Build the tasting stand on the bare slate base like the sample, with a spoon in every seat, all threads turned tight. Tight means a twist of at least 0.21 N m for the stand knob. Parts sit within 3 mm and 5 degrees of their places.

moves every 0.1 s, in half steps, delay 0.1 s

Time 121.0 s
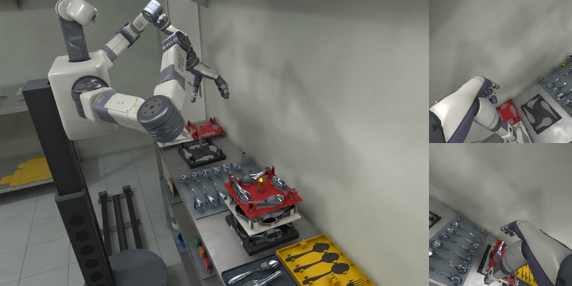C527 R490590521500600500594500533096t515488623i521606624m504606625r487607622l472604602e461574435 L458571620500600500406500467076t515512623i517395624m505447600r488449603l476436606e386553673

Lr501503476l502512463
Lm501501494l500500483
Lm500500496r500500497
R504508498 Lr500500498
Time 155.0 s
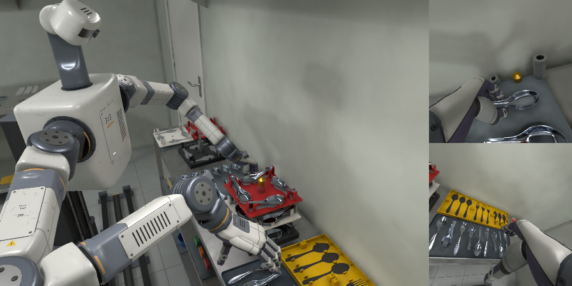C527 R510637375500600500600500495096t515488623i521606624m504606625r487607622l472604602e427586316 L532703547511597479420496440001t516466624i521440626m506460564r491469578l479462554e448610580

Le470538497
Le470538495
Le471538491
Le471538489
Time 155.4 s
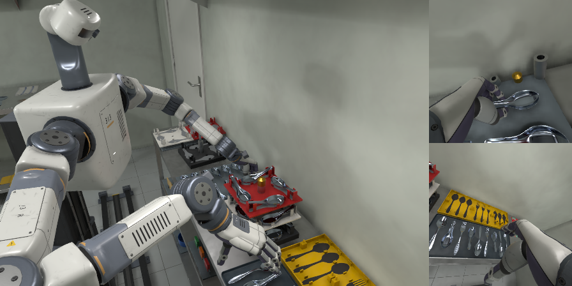C527 R510637375500600500600500495096t515488623i521606624m504606625r487607622l472604602e427587316 L532703547512597479420496440001t516466624i521440626m506460564r491469578l479462554e444615580

Le472540487
Le470542485
Le472542483
hold
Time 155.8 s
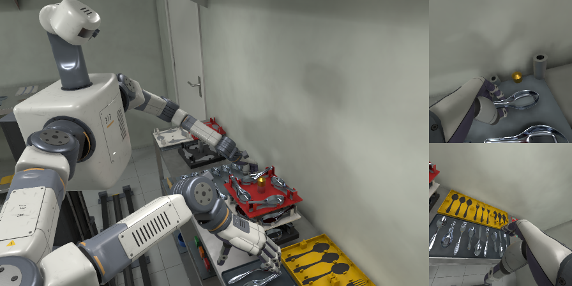C527 R510637375500600500600500495096t515488623i521606624m504606625r487607622l472604602e427586316 L532703547512597479420496440001t516466624i521440626m506460564r491469578l479462554e438623577

L500500500500500500500
hold
hold
L500484500
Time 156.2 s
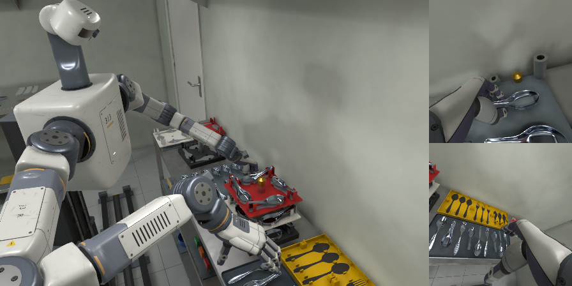C527 R510637375500600500600500495096t515488623i521606624m504606625r487607622l472604602e427587316 L532703547511597479420496440001t516466624i521440626m506460564r491469578l479462554e436626576

L500464500
L500438500
L500426500
L500434500
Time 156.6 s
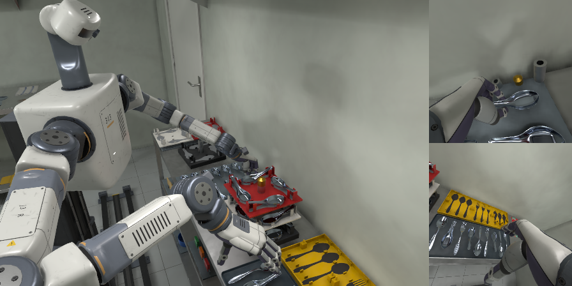C527 R510637375500600500600500495096t515488623i521606624m504606625r487607622l472604602e427587316 L532697547512597479420496440001t516466624i521440626m506460564r491469578l479462554e436623578

L502452500
L500476500
hold
hold
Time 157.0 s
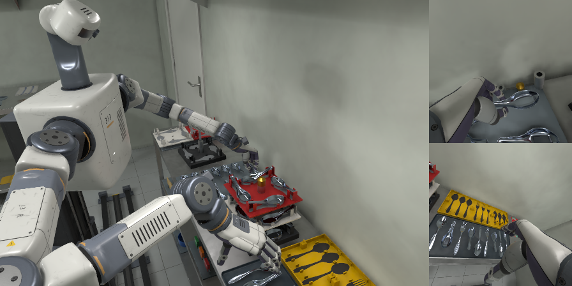C527 R510637375500600500600500495096t515488623i521606624m504606625r487607622l472604602e427587316 L532687547512597479420496440001t516466624i521440626m506460564r491469578l479462554e435619581

hold
B500500505
B500500519
B500500537
B500499550
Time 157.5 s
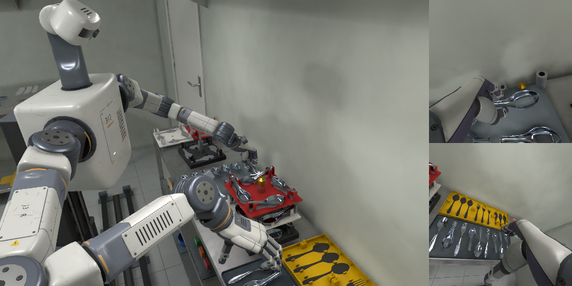C527 R513637379500600500600500499096t515488623i521606624m504606625r487607622l472604602e434587318 L529687552512597479423496437001t516466624i521440626m506460564r491469578l479462554e429619583

B500499553
B500500545
B500500528
hold
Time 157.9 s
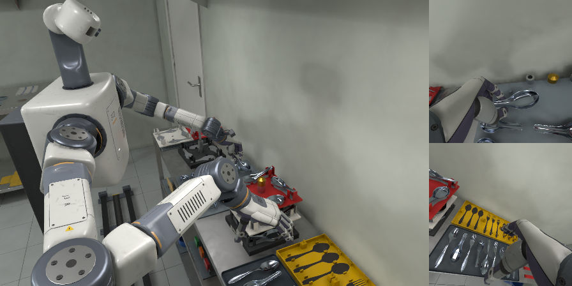C527 R522637395500600500599500512096t515488623i521606624m504606625r487607622l472604602e449587323 L515687569515597481431496427001t516466624i521440626m506460564r491469578l479462554e414619586

hold
hold
hold
hold
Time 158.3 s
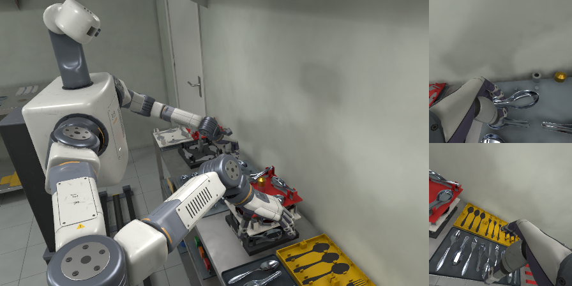C527 R523637397500600500599500513096t515488623i521606624m504606625r487607622l472604602e451587324 L513687570515597481433496426001t516466624i521440626m506460564r491469578l479462554e412619587

hold
hold
hold
L490500505500492500500
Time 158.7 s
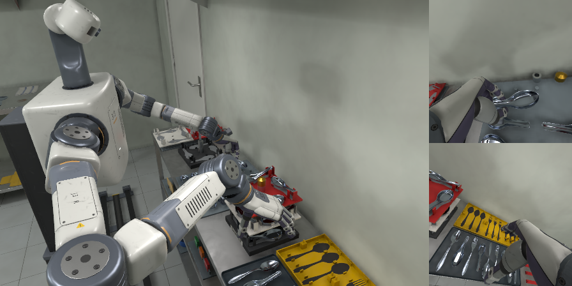C527 R523637397500600500599500514096t515488623i521606624m504606625r487607622l472604602e451587324 L513687571515597481433496426001t516466624i521440626m506460564r491469578l479462554e412619587

L476500513500480500500
L456502527500462500500
L440502538500448500500
L424502547500434500500
